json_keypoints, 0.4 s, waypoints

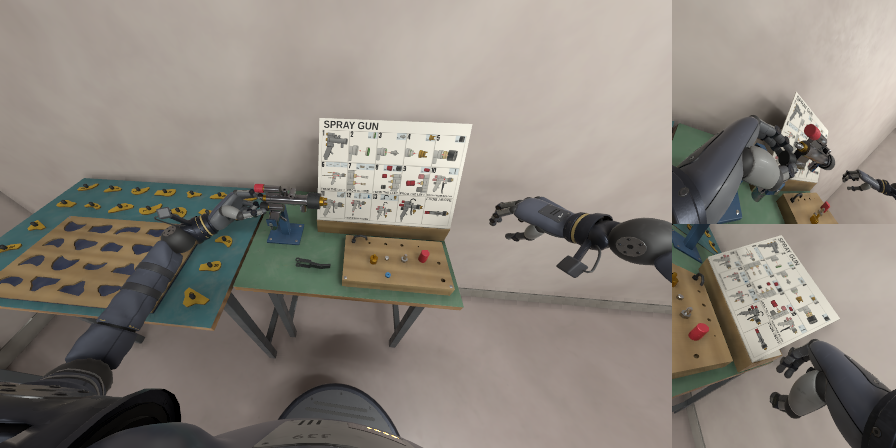R 545 -362 972, 41 1 -91, 72 60 33, 30, tips 15 24 125, 24 69 126, 6 69 125, -10 40 66, -22 39 59. L 530 252 991, 2 -100 -1, -97 -2 -26, 14, tips 17 -32 124, 24 -61 125, 6 -62 125, -10 -40 60, -21 -40 54. Base. Camera 128 9 1393, 67 8 -74, 12 -99 0
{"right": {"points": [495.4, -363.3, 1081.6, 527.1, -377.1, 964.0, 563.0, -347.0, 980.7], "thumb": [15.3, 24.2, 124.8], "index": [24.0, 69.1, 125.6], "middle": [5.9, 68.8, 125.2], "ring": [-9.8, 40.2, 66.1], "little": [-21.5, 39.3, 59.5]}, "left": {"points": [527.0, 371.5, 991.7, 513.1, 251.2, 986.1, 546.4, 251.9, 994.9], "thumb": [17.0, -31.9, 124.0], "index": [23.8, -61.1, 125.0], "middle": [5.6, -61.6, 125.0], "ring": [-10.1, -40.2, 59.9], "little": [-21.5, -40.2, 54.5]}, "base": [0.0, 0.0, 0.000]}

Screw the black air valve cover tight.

{"right": {"points": [496.2, -363.0, 1081.3, 527.7, -376.9, 963.7, 563.8, -346.6, 980.4], "thumb": [15.4, 23.9, 124.8], "index": [23.3, 69.7, 125.6], "middle": [5.9, 69.0, 125.3], "ring": [-9.8, 40.2, 66.2], "little": [-21.3, 39.3, 59.6]}, "left": {"points": [527.1, 372.6, 989.5, 510.1, 252.0, 987.6, 552.4, 253.5, 992.1], "thumb": [17.2, -27.6, 124.0], "index": [23.9, -66.1, 125.2], "middle": [5.6, -66.6, 125.1], "ring": [-10.1, -40.3, 61.8], "little": [-21.1, -39.6, 55.3]}, "base": [-0.1, 0.0, 0.001]}
